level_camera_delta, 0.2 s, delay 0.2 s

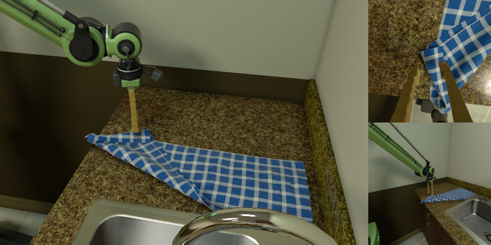R -144 590 805, 0 100 0, 15 0 -99, 43. Camera 1555, 0 59 81, 100 0 0

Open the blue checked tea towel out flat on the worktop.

R501522494500500499503
